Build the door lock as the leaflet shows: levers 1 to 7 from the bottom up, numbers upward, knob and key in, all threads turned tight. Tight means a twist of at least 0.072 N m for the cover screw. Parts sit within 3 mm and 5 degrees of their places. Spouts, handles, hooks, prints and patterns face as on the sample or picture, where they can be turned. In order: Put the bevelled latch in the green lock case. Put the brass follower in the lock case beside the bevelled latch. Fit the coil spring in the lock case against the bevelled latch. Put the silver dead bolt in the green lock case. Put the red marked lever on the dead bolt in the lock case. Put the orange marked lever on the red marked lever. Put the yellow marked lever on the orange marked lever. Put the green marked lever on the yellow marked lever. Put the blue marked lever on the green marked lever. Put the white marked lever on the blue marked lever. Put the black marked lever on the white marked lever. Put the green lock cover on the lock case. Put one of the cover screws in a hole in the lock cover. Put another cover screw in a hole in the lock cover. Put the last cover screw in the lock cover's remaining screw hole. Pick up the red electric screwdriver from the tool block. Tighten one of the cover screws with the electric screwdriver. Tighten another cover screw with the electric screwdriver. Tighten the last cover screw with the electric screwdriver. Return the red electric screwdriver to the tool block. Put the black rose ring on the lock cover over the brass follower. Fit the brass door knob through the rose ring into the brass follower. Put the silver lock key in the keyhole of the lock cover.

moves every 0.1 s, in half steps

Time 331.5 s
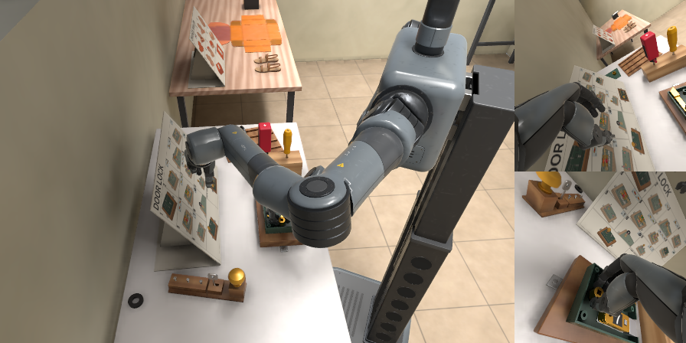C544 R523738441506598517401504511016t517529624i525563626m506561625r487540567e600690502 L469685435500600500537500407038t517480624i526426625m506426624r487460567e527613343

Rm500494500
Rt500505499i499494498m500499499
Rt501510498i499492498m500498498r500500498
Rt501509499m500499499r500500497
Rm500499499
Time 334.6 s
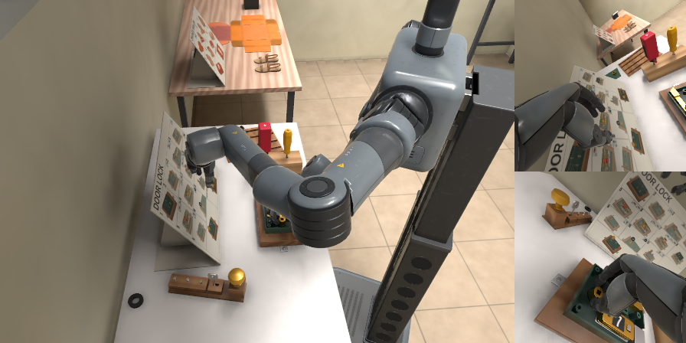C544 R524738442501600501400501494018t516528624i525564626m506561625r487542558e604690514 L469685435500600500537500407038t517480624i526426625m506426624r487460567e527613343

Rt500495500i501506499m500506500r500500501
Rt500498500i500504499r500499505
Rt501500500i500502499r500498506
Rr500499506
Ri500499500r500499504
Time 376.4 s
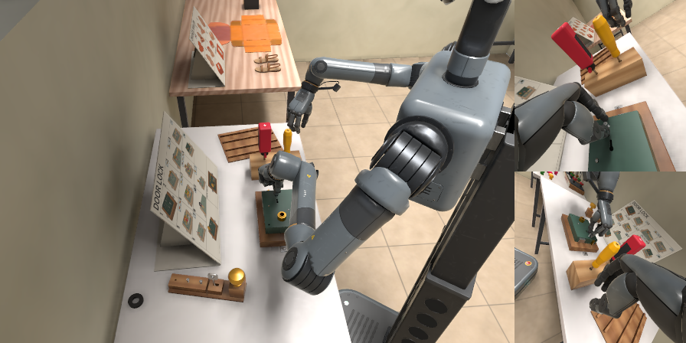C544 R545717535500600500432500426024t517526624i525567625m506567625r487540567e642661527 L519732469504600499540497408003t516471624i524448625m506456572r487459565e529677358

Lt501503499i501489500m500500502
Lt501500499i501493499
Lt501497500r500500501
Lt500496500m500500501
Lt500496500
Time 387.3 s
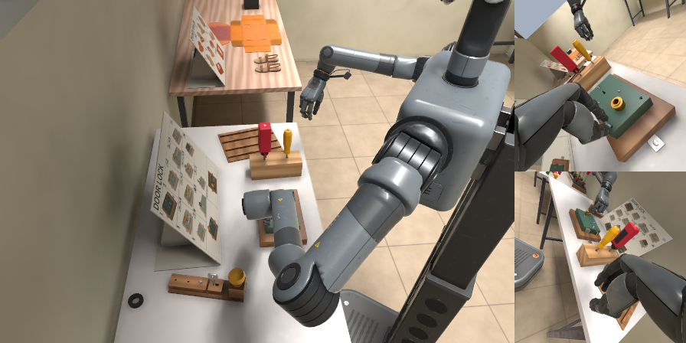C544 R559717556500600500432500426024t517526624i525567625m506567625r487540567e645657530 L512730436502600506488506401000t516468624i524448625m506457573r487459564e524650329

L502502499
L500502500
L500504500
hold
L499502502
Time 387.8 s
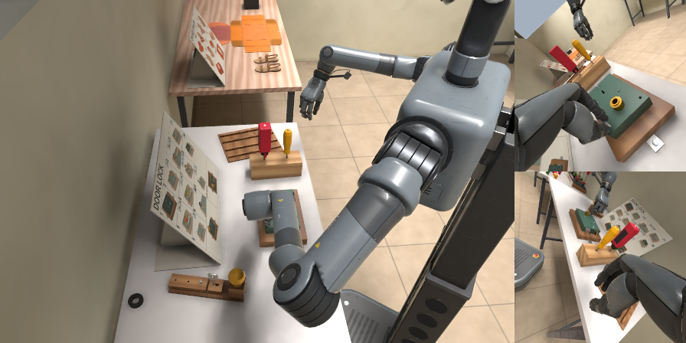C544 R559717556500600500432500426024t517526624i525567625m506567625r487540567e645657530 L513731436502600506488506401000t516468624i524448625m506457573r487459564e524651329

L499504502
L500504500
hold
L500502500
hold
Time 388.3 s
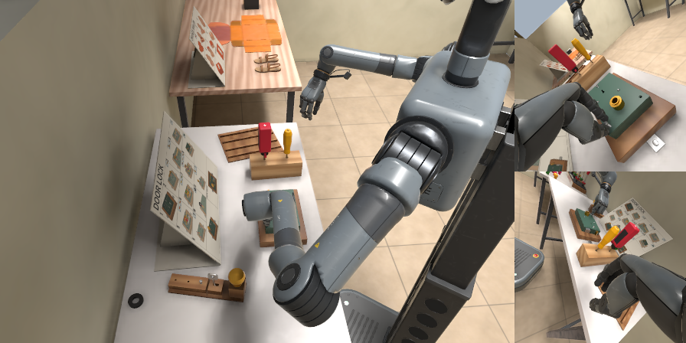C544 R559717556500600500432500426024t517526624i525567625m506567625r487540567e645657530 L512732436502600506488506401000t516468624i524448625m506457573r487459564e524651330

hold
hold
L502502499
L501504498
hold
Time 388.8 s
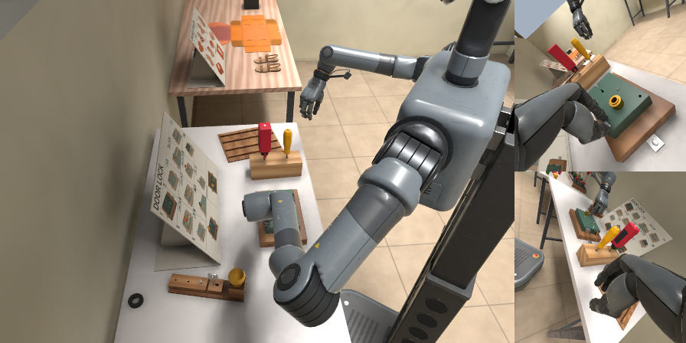C544 R559717556500600500432500426024t517526624i525567625m506567625r487540567e645657530 L513732436502600506488506401000t516468624i524448625m506457573r487459564e524651330

L500500500
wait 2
Lt500498499
Lt500501500
hold
Lt500501500i500497501
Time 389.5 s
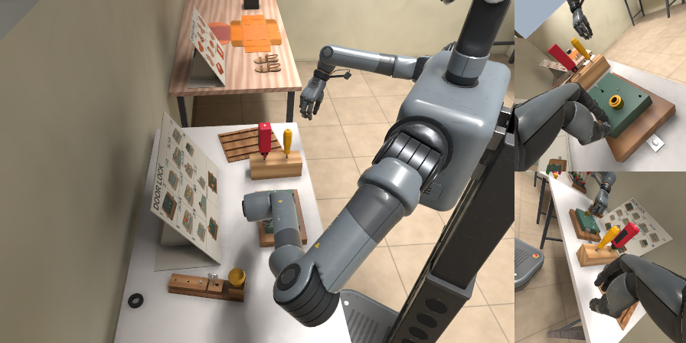C544 R559717556500600500432500426024t517526624i525567625m506567625r487540567e645657530 L513732436502600506488506401001t516471624i524450625m506457573r487459564e524651330

Lt500501500i500495501
Lt501502500i501494501
Lt501505500i501488501m500500501r500500501
Lt501503499i501486501r500500502
Lt501500500i501493499m500500502
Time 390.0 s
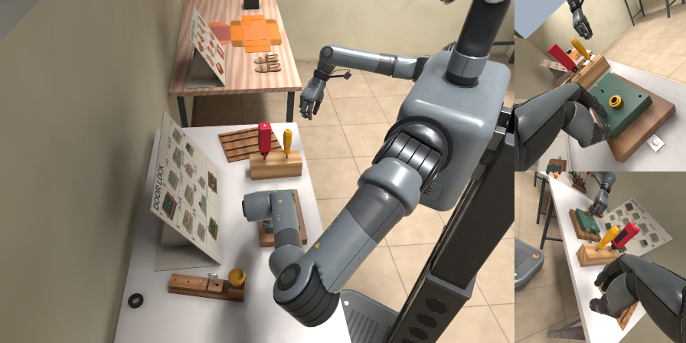C544 R559717556500600500432500426024t517526624i525567625m506567625r487540567e645657530 L513732436502600506488506401011t517474624i525438626m506457574r487459566e524651330

Lt500497500
Lt500496500
Lt500496500
hold
hold
hold
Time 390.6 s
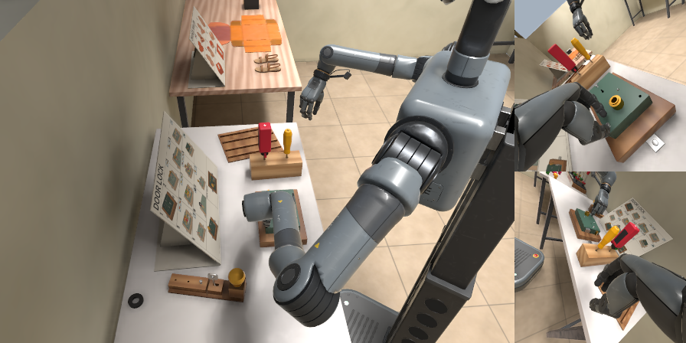C544 R559717556500600500432500426024t517526624i525567625m506567625r487540567e645657530 L513732436502600506488506401006t517470624i525438625m506457575r487459566e524651330

L499472498t500501500i500499500
L497440497500496500500
L483422484501490502500
L467420466501484502500
L444444444500484500500
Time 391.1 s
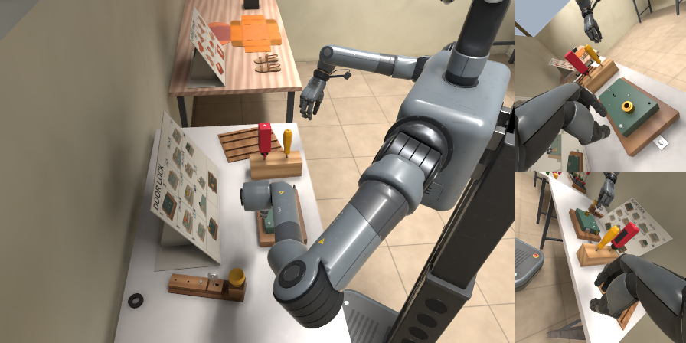C544 R559717557500600500432500426024t517526624i525567625m506567625r487540567e645657530 L509717433501600506495506400007t517470624i525437625m506457575r487459566e524640324

L423474429500488500500
L414490421502492499500
L409496418502494499500
L412500420500492500500
L416500420500492500500
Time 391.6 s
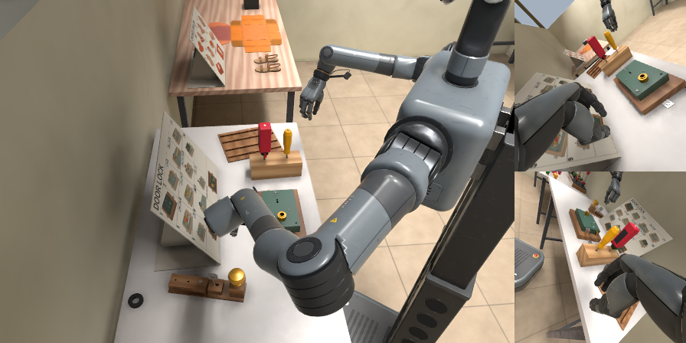C544 R558717556500600500432500426024t517526624i525567625m506567625r487540567e645657529 L485713411500600507504507400007t517470624i525437625m506457575r487459566e524620320

L418506420500492500500
L416518420500492500500
L428542432500490500500
L440566445500486500500
L463580465498486501500
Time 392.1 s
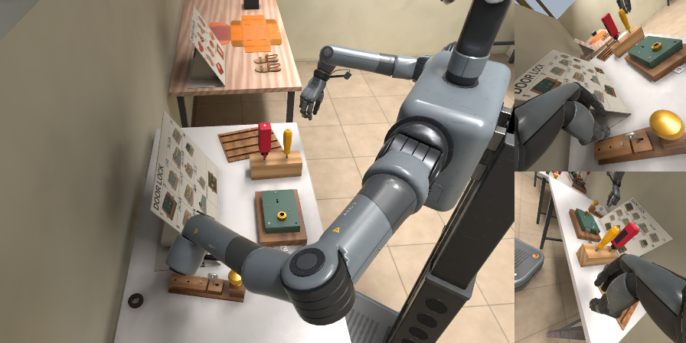C544 R559717556500600500432500426024t517526624i525567625m506567625r487540567e645657529 L465722392499600508514508401007t517470624i525437625m506457575r487459566e525628319

L485578484498490501500
L496560495e496538514
L502544499
L501520502501498502500
L500506500
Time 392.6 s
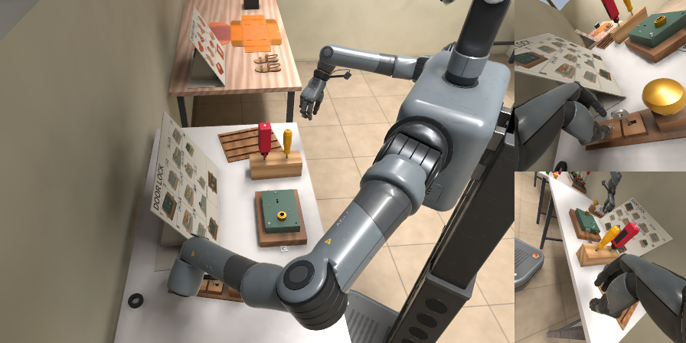C544 R559717556500600500432500426024t517526624i525567625m506567625r487540567e645657530 L463737390499600507519507402007t517470624i525437625m506457575r487459566e524639323

L500500500
hold
hold
L500506500
L500514500498500499500
L500518500
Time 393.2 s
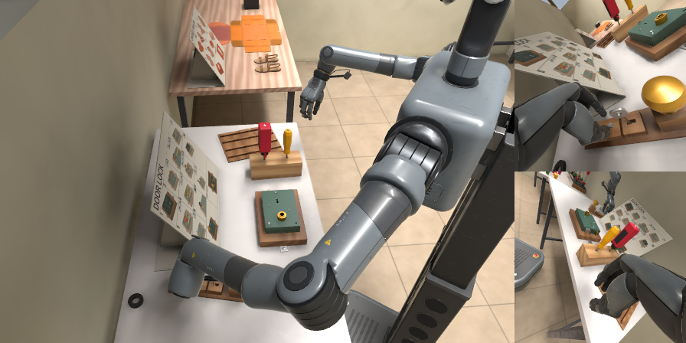C544 R559717556500600500432500426024t517526624i525567625m506567625r487540567e645657530 L463738390499600507519507402007t517470624i525437625m506457575r487459566e524640323

L500520500
L500518500
L500514500
L499508498
L500506500
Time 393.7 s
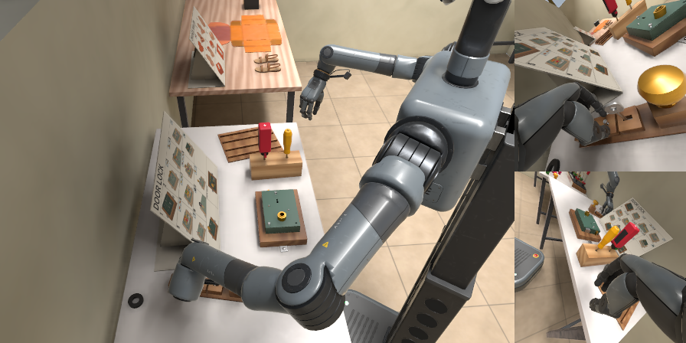C544 R559717556500600500432500426024t517526624i525567625m506567625r487540567e645657530 L462743389499600506519506402007t517470624i525437625m506457575r487459566e524643324

hold
hold
Lt500499500
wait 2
L501502502502500501500t500494500i500506500
L501504502
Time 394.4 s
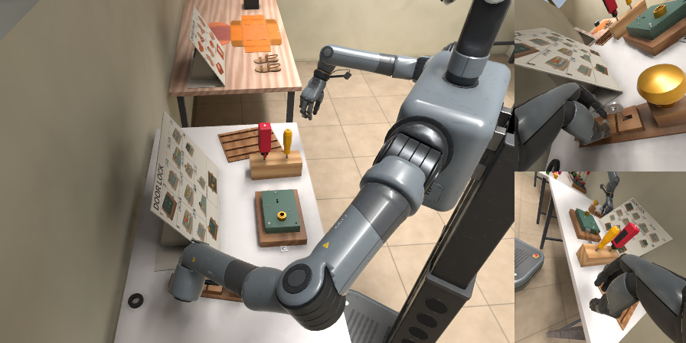C544 R559717556500600500432500426024t517526624i525567625m506567625r487540567e645657530 L462743390498600507519507402004t517468624i525440625m506457575r487459566e524643324

Lt500494500i499507500
Lt500494499i499507499
Lt500494499i499507499
Lt501497499i500504499
Lm500500499r500500499
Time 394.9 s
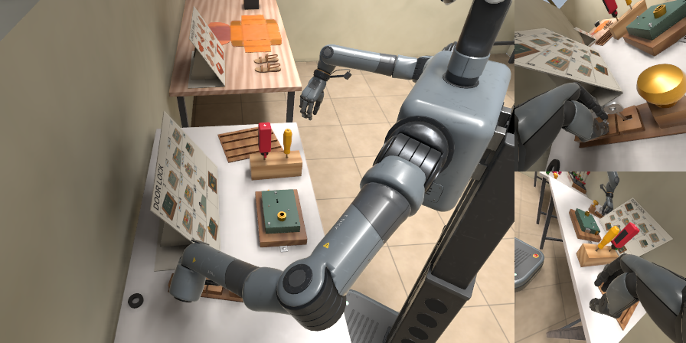C544 R559717556500600500432500426024t517526624i525567625m506567625r487540567e645657530 L462743390498600507519507402000t516465624i524445626m506457575r487459566e525644324

Lt501497499m500500498
Li500502499r500500498
L500496500m500500498
L502488499
L500474500
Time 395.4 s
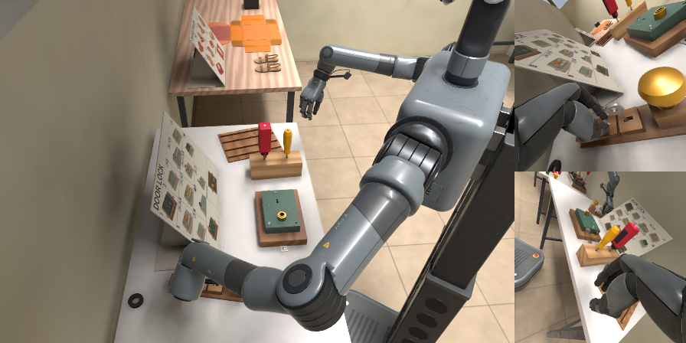C544 R558717556500600500432500426024t517526624i525567625m506567625r487540567e645657530 L463741390498600507519507402000t517465624i524445625m506456572r487459564e525643324

L500460500
L495438497500506500500
L493422496500516500500
L498408501501532498500e491456496
L515408508501544498500
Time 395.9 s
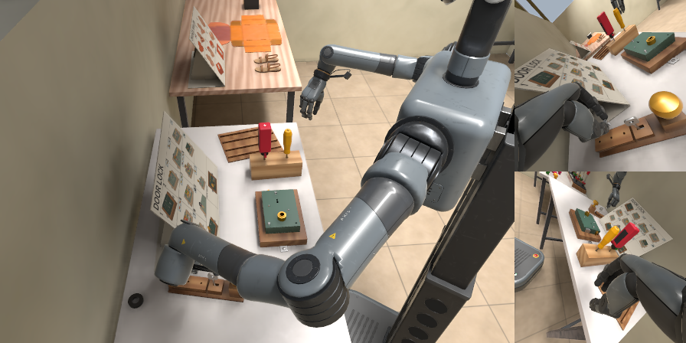C544 R559717556500600500432500426024t517526624i525567625m506567625r487540567e645657530 L462721390500600508502508400000t517465624i524445625m506457572r487459564e524632321

L552432527500546500500
L590466543498542501500
L607484552500538500500
L611494553501534502500
L609500553501530502500
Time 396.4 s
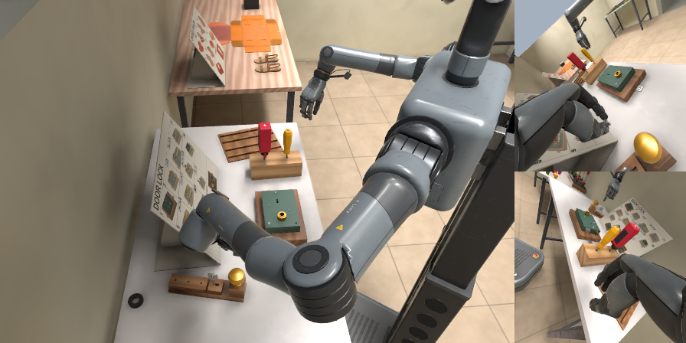C544 R559717556500600500432500426024t517526624i525567625m506567625r487540567e645657529 L484714400501600507469507405000t517465624i524445625m506457572r487459564e525624319

L606504554501528502500e498494501
L606506556500528500500e493508506
L605508559502526499500e492522509
L602512564502522499500e491542513
L597518567500518500500
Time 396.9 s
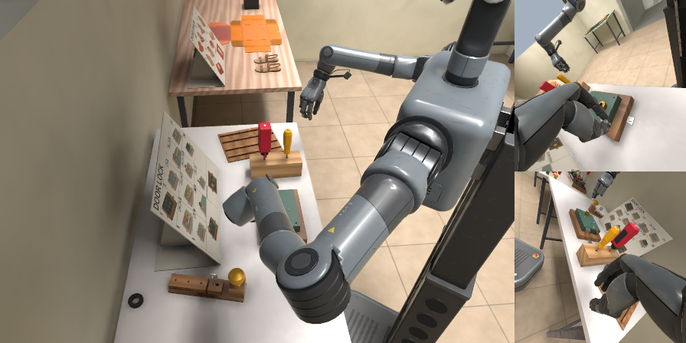C544 R559717556500600500432500426024t517526624i525567625m506567625r487540567e645657530 L513715416502600507446507416000t517465624i524445625m506457572r487459564e524628321

L589526576499514498500
L576532580499508496500
L561540572
L548544557498500499500
L525540530
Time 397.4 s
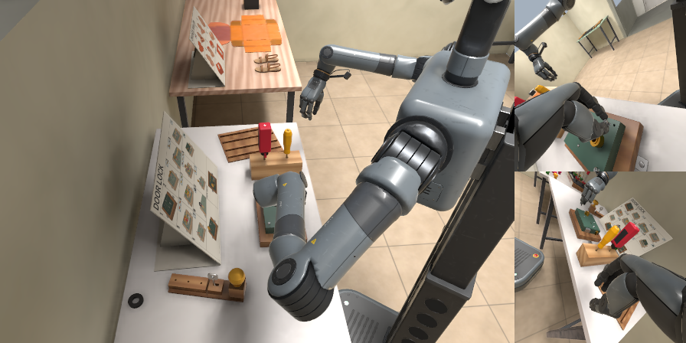C544 R558717557500600500432500426024t517526624i525567625m506567625r487540567e645657530 L534726437505600505440507420000t517465624i524445625m506457572r487459564e522651332

L509536510
L501522498502500499500
L499506496
hold
hold
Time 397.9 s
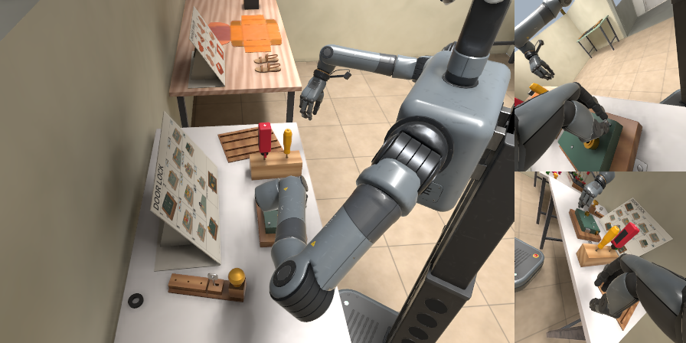C544 R558717556500600500432500426024t517526624i525567625m506567625r487540567e645657530 L534730437505600506440508420000t517465624i524445625m506457572r487459564e522654333

L498500501
L496498501
hold
hold
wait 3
L500502500
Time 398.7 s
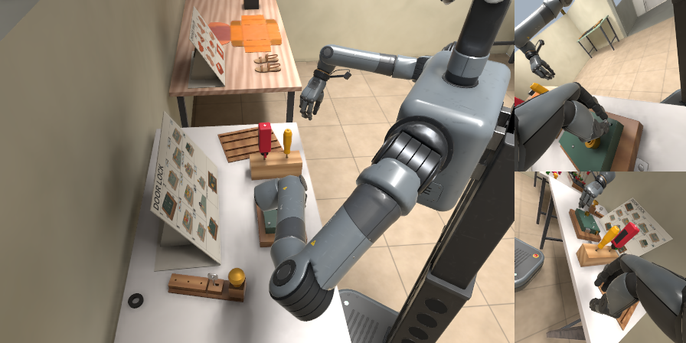C544 R559717556500600500432500426024t517526624i525567625m506567625r487540567e645657530 L534729437505600506440508420000t517465624i524445625m506457572r487459564e522654333

hold
L501502502
L501504502
hold
L501502502
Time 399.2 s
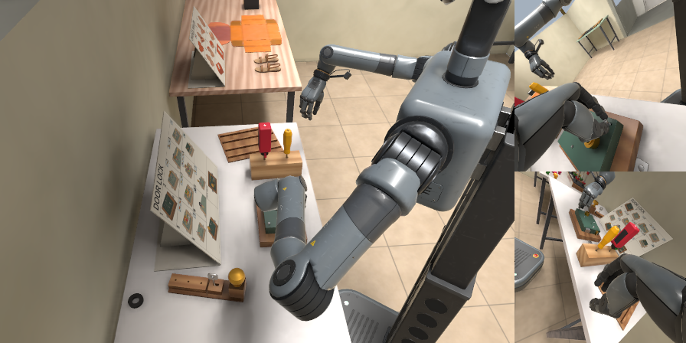C544 R559717556500600500432500426024t517526624i525567625m506567625r487540567e645657530 L534730437505600506440508420000t517465624i524445625m506457572r487459564e522655334

L501502502
L501504502
hold
L500502500
L500502500
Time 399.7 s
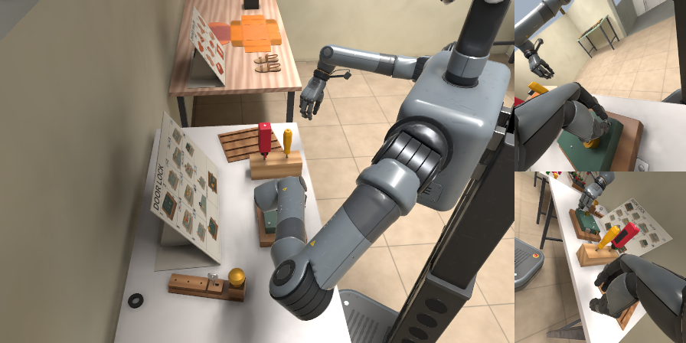C544 R559717556500600500432500426024t517526624i525567625m506567625r487540567e645657530 L534731438505600506440508420000t517465624i524445625m506457572r487459564e522655334

hold
hold
L501502498
L501504498
hold
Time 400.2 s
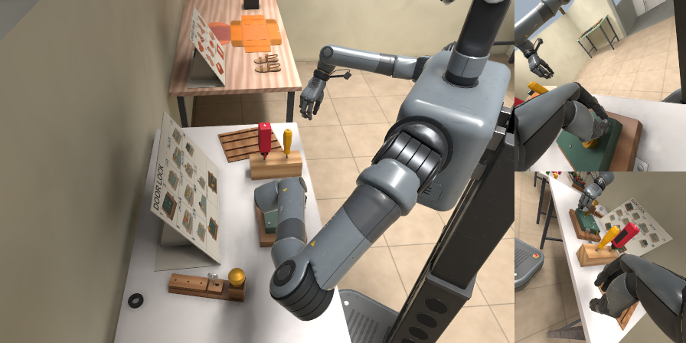C544 R559717556500600500432500426024t517526624i525567625m506567625r487540567e645657530 L534732437505600506440508420000t517465624i524445625m506457572r487459564e523655334

hold
Lt500498499
Lt500499500i500501500
Lt500501500i500499500
Lt500502500i500499500
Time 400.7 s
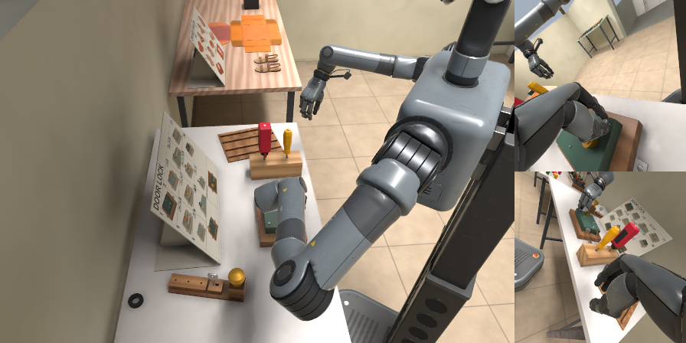C544 R559717556500600500432500426024t517526624i525567625m506567625r487540567e645657530 L534732437505600506440508420000t516466624i524444625m506457572r487459564e523655334

Lt500502500i500498500
Lt500503500i500497500
Lt501504500i501494500m500500501r500500501
Lt501502500m500500502
Li500497500r500500502
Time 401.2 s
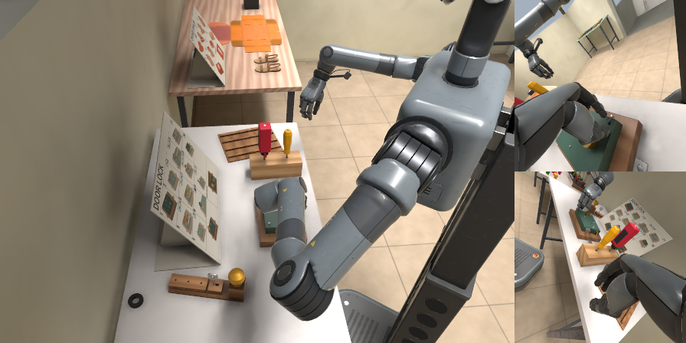C544 R559717556500600500432500426024t517526624i525567625m506567625r487540567e645657530 L534732437505600506440508420006t517470624i525438625m506457573r487459565e523655334

Lt500499500m500500502
hold
hold
hold
hold
